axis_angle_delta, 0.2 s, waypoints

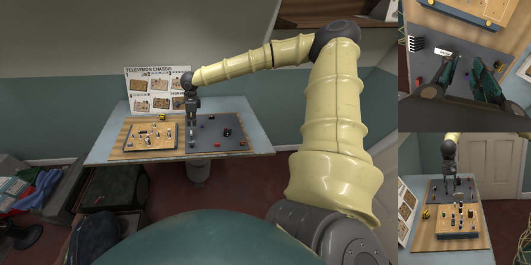R 692 -250 97, 0 1 -100, 94 -35 0, 32. Camera 123 -34 628, 63 -29 -72, -42 -91 0

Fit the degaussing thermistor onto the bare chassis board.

position: 0.3 -6.4 -2.0; rotation: -0.30 0.43 -0.85 0.5
